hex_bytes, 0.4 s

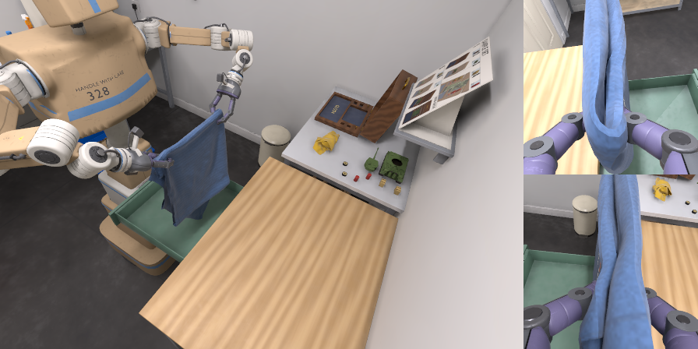R -231 601 561, 46 61 65, 86 -12 -50, 3, tips 0 -11 145, 0 8 144. L -104 601 776, -34 61 -72, -86 12 50, 3, tips 0 7 147, 0 -12 147. Base. Camera 1795, 8 75 66, 99 -10 0

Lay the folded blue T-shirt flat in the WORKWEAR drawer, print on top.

75568E89481880081FFFF80080080080080080074A97187B7E27FB7DCFFF800800800800800800800800800
